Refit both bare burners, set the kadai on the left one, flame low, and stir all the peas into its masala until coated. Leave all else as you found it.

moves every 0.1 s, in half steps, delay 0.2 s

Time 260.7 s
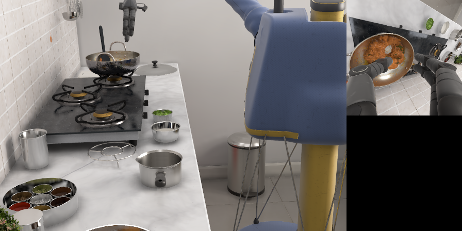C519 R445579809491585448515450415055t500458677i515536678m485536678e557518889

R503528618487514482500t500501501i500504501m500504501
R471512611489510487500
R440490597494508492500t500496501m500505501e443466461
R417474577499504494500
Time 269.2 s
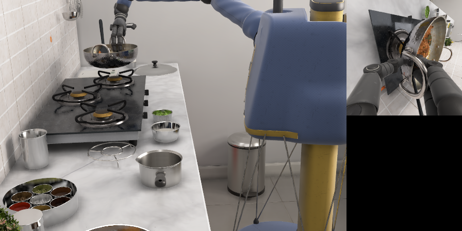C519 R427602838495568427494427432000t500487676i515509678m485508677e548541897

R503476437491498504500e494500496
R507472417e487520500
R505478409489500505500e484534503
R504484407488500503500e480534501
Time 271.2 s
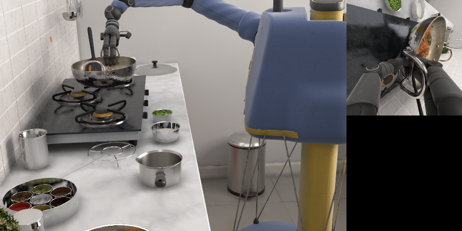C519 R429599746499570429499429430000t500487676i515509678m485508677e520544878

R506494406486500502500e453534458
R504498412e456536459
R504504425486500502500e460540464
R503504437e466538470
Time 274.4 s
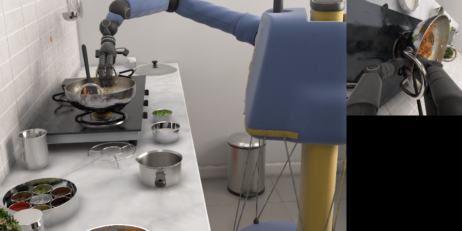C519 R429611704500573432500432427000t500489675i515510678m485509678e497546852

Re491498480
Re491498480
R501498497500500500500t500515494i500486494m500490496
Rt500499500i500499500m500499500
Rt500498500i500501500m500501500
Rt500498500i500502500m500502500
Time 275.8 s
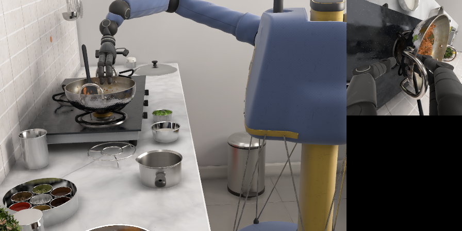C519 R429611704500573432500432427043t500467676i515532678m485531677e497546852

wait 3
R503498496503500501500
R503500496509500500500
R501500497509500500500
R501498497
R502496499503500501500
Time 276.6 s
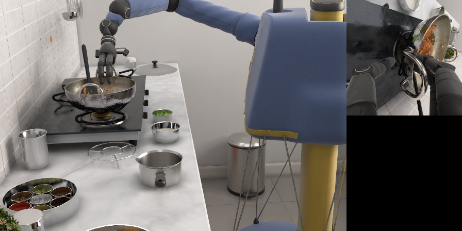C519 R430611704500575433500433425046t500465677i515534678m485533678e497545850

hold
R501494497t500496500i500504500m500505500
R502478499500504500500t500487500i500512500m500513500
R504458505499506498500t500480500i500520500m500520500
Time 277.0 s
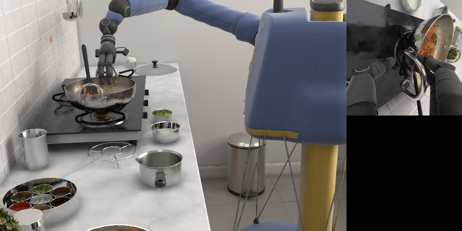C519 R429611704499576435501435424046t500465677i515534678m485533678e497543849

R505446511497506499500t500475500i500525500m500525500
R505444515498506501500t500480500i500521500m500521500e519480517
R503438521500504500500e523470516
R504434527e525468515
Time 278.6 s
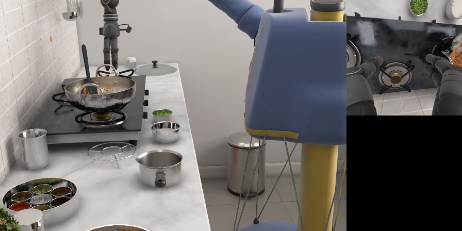C519 R433602740500599489501489401109t500433677i515565678m485565678e510502830

R505526515
R504506503503498501500
hold
hold
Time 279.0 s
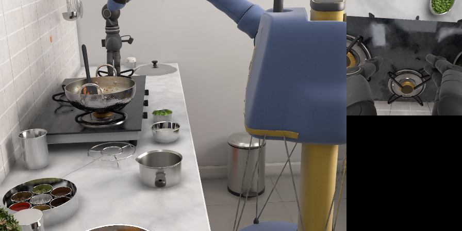C519 R434613749500600500502500400109t500433677i515565678m485565678e508503827

hold
B494501500
R501498497 B484504500
B474506500
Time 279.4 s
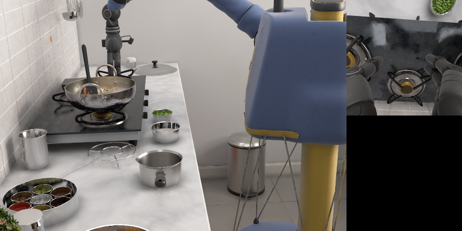C519 R434613749500600501503501400109t500433677i515565678m485565678e508503827

B464508500
B454511500
B446513500
B441514500
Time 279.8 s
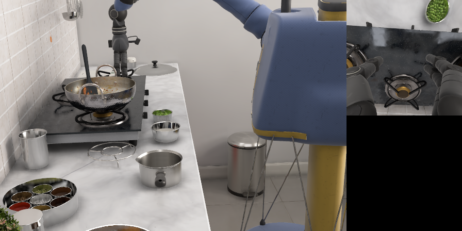C519 R443613744500600501503500400109t500433677i515565678m485565678e518502822

B438515501
B435515501
B435515500
B438515500
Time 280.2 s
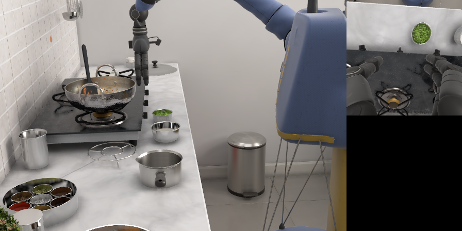C519 R466613733500600501503501400109t500433677i515565678m485565678e540502811

B442514500
B448512500
B455510500
B464509500
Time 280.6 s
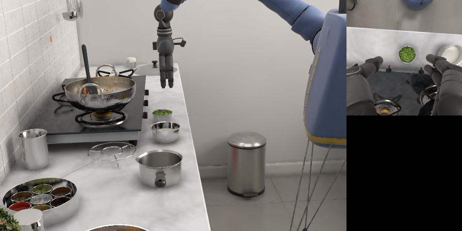C519 R491613720500600501503501400109t500433677i515565678m485565678e565503798

B475506500
B487503500
hold
hold
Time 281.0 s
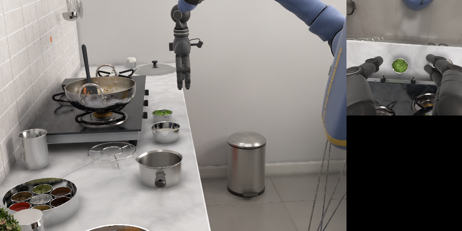C519 R506613713500600501503501400109t500433677i515565678m485565678e579503791

hold
hold
hold
hold
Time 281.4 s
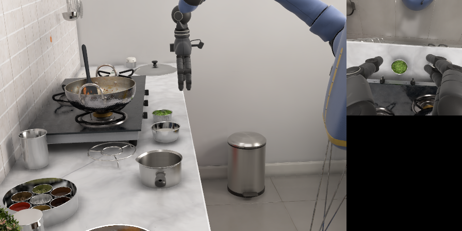C519 R506614713500600500503500400109t500433677i515565678m485565678e580503791

hold
R477508502
R449518509
R422530513
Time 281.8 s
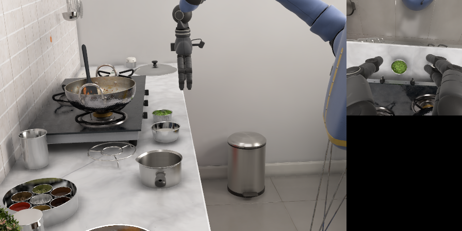C519 R507613713500600501503501400109t500433677i515565678m485565678e580503791

R409540515e459538464
R420554514e458544469
R441562511e462548481
R468558507e471542494
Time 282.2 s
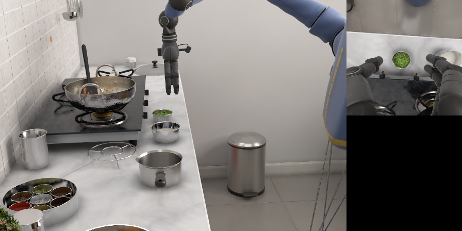C519 R491620716501600500503500400109t500433677i515565678m485565678e573509785

R489544501e481532502
R501522497e491520504
Re497510504
hold
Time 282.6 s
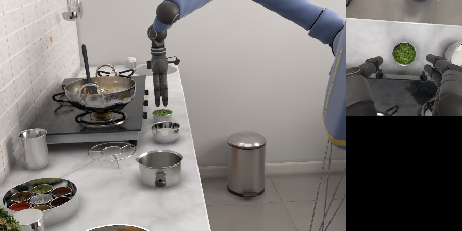C519 R482632718501600500503500400109t500433677i515565678m485565678e567517782

R502498499
hold
hold
R501522497
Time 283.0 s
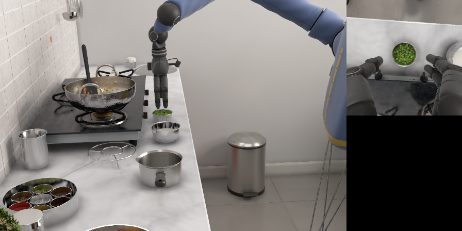C519 R482633718500600501503501400109t500433677i515565678m485565678e567517782

R501544497
R501554497e482534504
R501546497e487528504
R503536496e488526503
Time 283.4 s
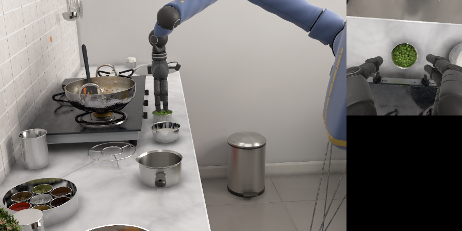C519 R482638718500600501503501400109t500433677i515565678m485565678e565520783

R504528498e489526505
R502524499e491520504
R503522496e492518502
R503514496e494514501
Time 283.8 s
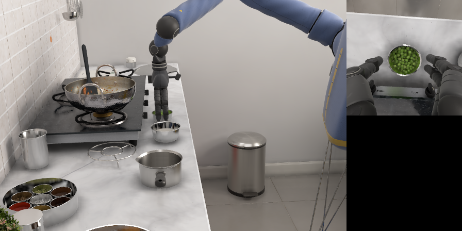C519 R482647718500600501503501400109t500433677i515565678m485565678e563525784

Re496510500
hold
hold
Rt500505500i500496500m500496500
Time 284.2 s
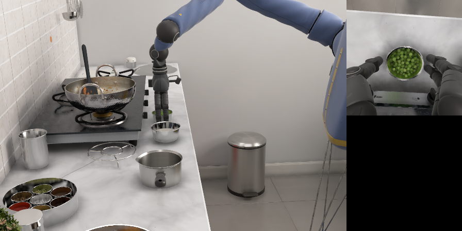C519 R482650718500600501503501400109t500433677i515565678m485565678e562527784

Rt500513500i500488500m500489500
Rm500489500
Ri500488500m500489500
Rt500503500i500488500m500488500
Rt500503500i500488500m500488500
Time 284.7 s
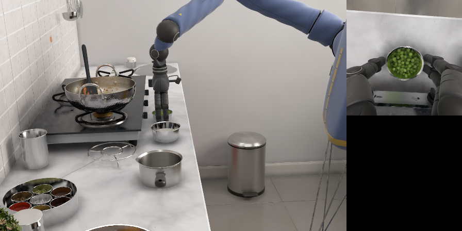C519 R482650718500600501503501400090t500444677i515556678m485557678e562527784

Rt500505500i500495500m500490500
Rt500511500i500502500m500495500
Rt500502500i500498500m500498500
Rt500505499i500493499m500495499
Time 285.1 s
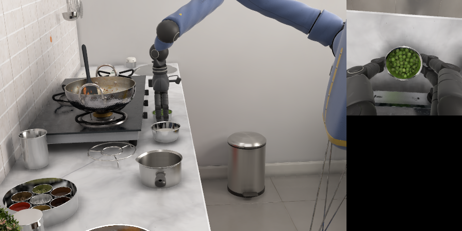C519 R482650718500600501503501400075t500447677i515545678m485544678e562527784

Rt500508499i500490499m500491499
Ri500491499
Rt500509499i500491499m500491499
Ri500491499
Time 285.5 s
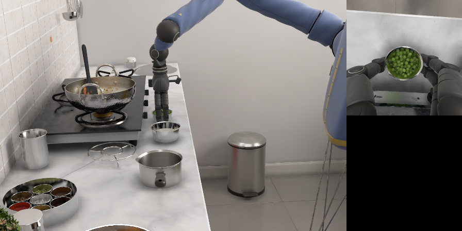C519 R482650718500600500503500400072t500450677i515545678m485544678e562527784

hold
Rt500509499
hold
hold
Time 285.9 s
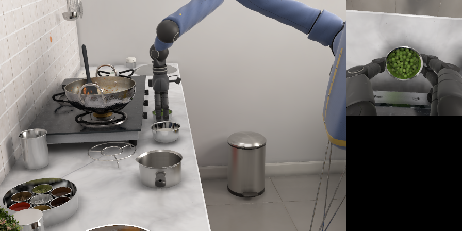C519 R482650718500600500503500400072t500450676i515544678m485544678e562527784

R503496510
R502494523
R503494534
R503496539
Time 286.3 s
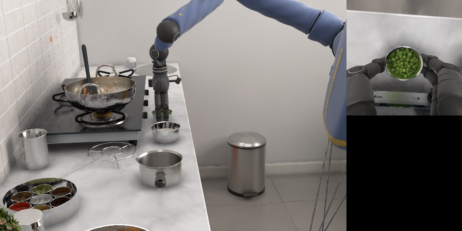C519 R482650719500600501503501400072t500450676i515544678m485544678e563527785

R503498539e509500524
R503496539e509500523
R502496537e509502523
R504498536e509504523
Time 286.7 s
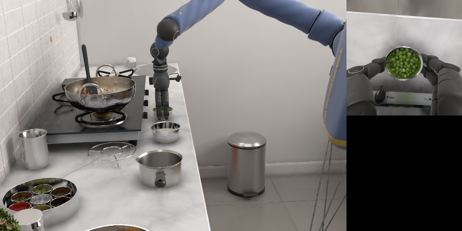C519 R483650727500600500503500400072t500450676i515544678m485544678e565526790

R503498530500500500500e506504517
R501498521e504504513
R503498510
hold
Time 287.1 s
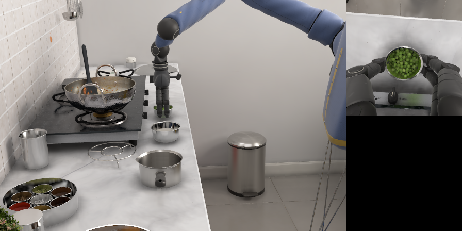C519 R483650735500600500503500400072t500450676i515544678m485544678e567526795

R502496499
hold
hold
hold
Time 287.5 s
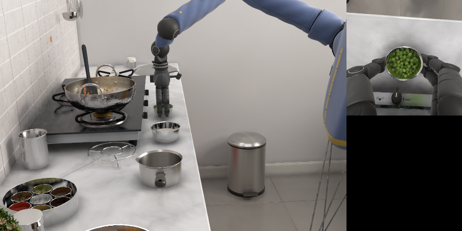C519 R483650737500600500503500400072t500450676i515544678m485544678e568526796

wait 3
Rt500505500i500495500m500496500
Rt500499500i500499500m500499500
Rt500498500i500501500m500501500
Rt500497500i500503500m500503500
Rt500497500i500504500m500504500
Rt500493500i500510500m500510500
Rt500489500i500513500m500514500
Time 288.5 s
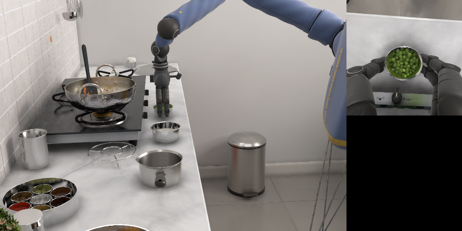C519 R483650737500600500503500400077t500447676i515546678m485546679e568526796

Rt500493500
Rt500498500m500506499
hold
hold
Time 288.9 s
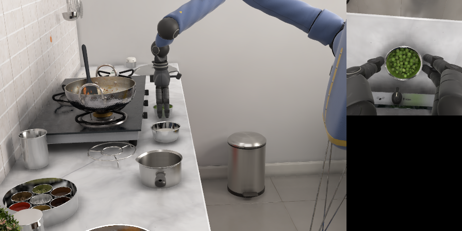C519 R483650737500600500503500400099t500438677i515559679m485559679e568526796

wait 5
R503490496
R501476497
R502462499
R502450499
R503448496
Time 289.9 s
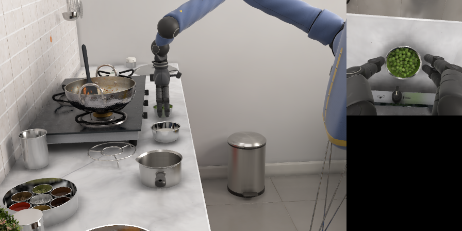C519 R483648737500600500503500400099t500438677i515560678m485560678e568525796

R500452496
R501464497e504484489
Re500492491
hold
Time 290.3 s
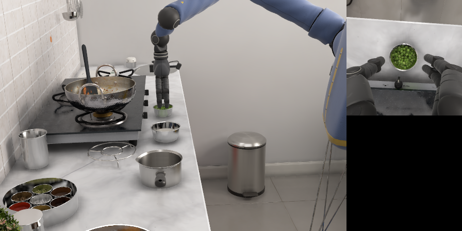C519 R483638737500600500503500400099t500438677i515560678m485560678e571520796

hold
hold
R508484476500500513500t500510500i500492500m500491500
R513474454500500527500t500514500i500489500m500487500
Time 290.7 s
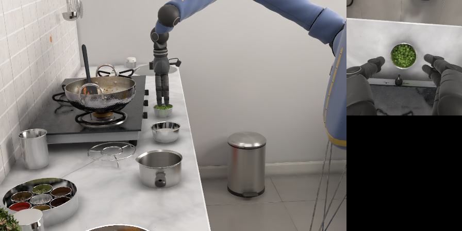C519 R483637737500600500503500400099t500438677i515560678m485560678e572518795

R521468441499500540500i500489500m500487500
R523470436497500550500t500509500i500488500m500488500
R524474433498500556500t500511500i500488500m500488500e531482532
R520478435497500559500t500511500i500488500m500488500e522482514
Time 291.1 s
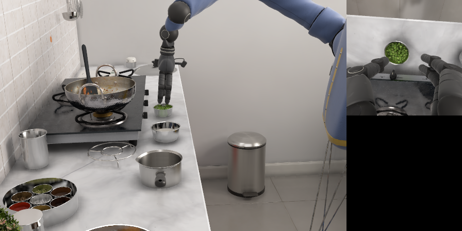C519 R485633729483598500503501400077t500450677i515550678m485549678e576515800

R519482433498498561500t500512500i500488500m500488500e509488500
R520484435498498561500t500504500i500497500m500498500e491496482
R518490431498500561500t500509498i500493498m500494499e474500455
R513500430497500559500t500504500i500496500m500497500e456508426
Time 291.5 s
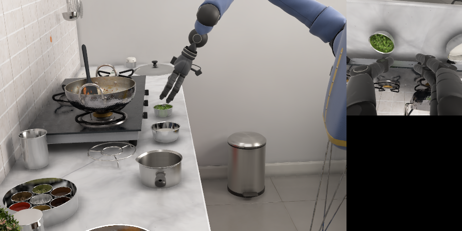C519 R488628716444583500502501400050t500463677i515536679m485535678e581510803

R500524436499498554500t500504500i500495500m500496500e439532409
R487544449499498545500t500502500i500498500e429554408
R483552468499500529500t500515496i500489497m500489498e441558437
R485540487500500513500t500501500i500498500m500498500e465546473
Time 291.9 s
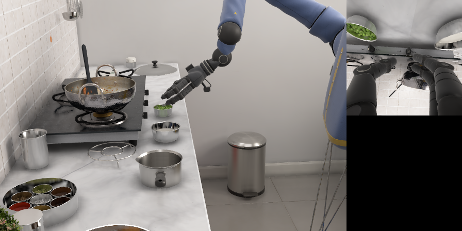C519 R489627702415553498502500400039t500469676i515530678m485530678e572511787

R492522497t500506499i500494499m500494499e484526494
R499506498t500493502i500504501m500504501
R501500497501500502500i500503501m500503501
hold
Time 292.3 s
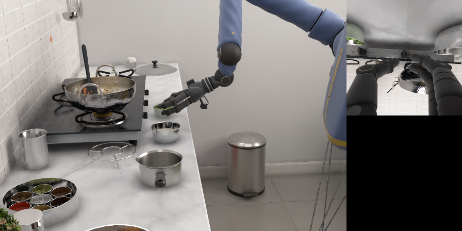C519 R485636698409541498502500400027t500476675i515525677m485525677e564520779

R501498497
hold
R499498498t500503500i500496500m500496500
R484508499501500506500t500504500i500495500m500495500
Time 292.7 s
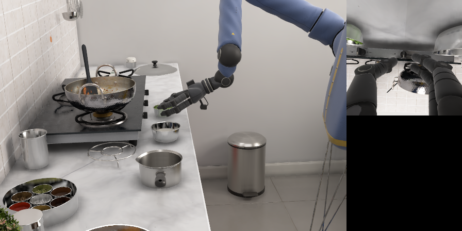C519 R485636698409541498502500400034t500471676i515528678m485527678e564520778

R466518499500500513500t500504500i500495500
R456522497500500513500t500500501i500499500m500499500e480538501
R459518498499500512500t500507498i500494498m500494498e485528496
R471512496500500509500t500502500i500499500m500499500
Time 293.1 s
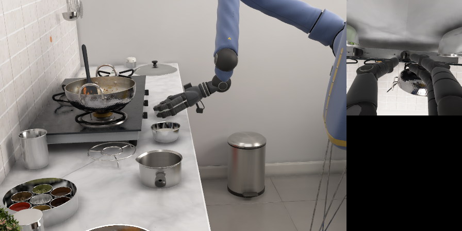C519 R480639698407536498502500400026t500475676i515523678m485523678e562524778

R482508495501498506500t500507498i500495499m500495499
R485504496500498504500t500498501i500502501m500502501e496514506
R483502497500500504500t500498501i500501501m500501501e494522516
R483504497e494526520
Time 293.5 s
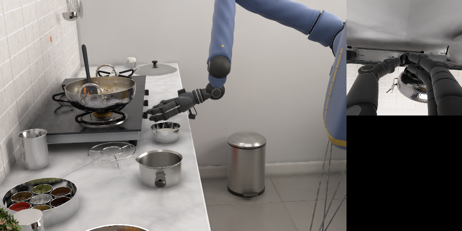C519 R473641698405530498502500400018t500480675i515520677m485520677e559529776

R485506496e497518517
R490502498e501508511
hold
Rm500503502
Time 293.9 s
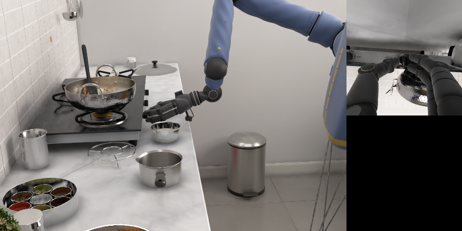C519 R470643698404529498503500400021t500477677i515521678m485519677e558534780

Rm500504502
Rt500504500i500495500m500500502
Rt500505500m500499502
Rt500505500i500494500m500498502
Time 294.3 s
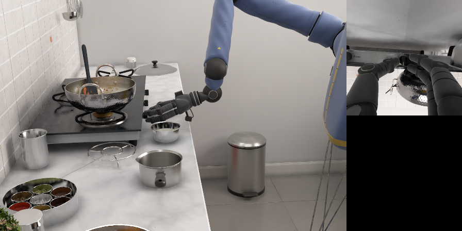C519 R470643698404528497503500400021t500477677i515521678m485519677e558534781

Rt500505500i500494500m500496500
Rt500505500i500494500m500496500
Rt500505500i500494500m500495500
Rt500499500i500494500
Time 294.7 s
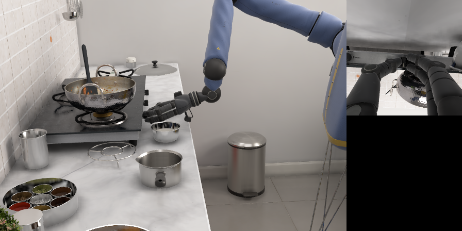C519 R470643698404529497503501400010t500483677i515514678m485517678e558534780

Ri500499499m500495500
Rt500499499m500495500
Rm500495500
Rm500499500
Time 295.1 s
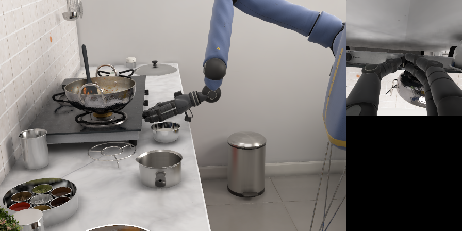C519 R470643698404529497503500400008t500482677i515512679m485513678e558534780

Rt500504499i500497499m500499499
Rt500507498i500494498m500496498
Rt500508497m500495498
Rt500506498i500494498
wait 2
R500494500512498503500
R499496498529492504500e498492487
R501496497554486505500e498492481
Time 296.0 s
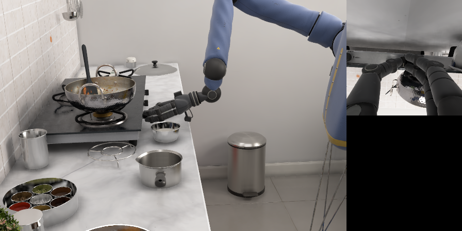C519 R470643698404529497503500400005t500484676i515511678m485512678e558534780

R503496496575480508500e495500485
R504498494587476510500e496484455
R504498494591476510500
R504498494594478511500e505436362
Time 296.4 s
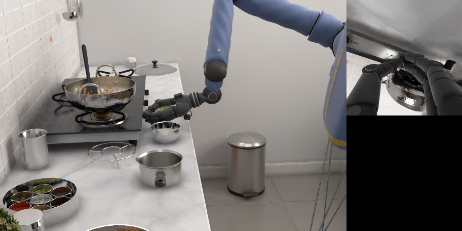C519 R470643698404526498512537408005t500485676i515512678m485512678e558533777

R504498494596480510500
R502500495596482510500e500484411
R503500496594482511500e491518476
R503502501596484510500e486526493
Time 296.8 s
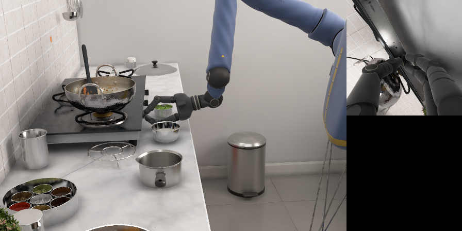C519 R470644697402521497520588456005t500484676i515512678m485511678e559521752

R503502501598484511500e489518468
R502502499601484512500e490520474
R501502497601486512500e488526484
R500502500598488511500t500504498i500492497e486532493
